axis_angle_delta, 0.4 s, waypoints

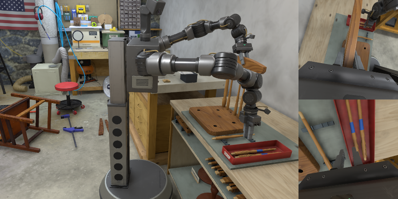R 606 -353 99, 3 -12 -99, 25 -96 12, 24. L 671 6 408, 14 -54 -83, -97 -25 0, 24. Base. Camera 110 -1376 680, -2 93 -36, 100 3 2

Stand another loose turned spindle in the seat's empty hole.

right position: -5.6 12.3 -1.5; rotation: -0.97 -0.24 0.01 25.1
left position: 0.0 0.1 0.1; rotation: 0.02 0.02 -1.00 0.1; gripper: 0.0
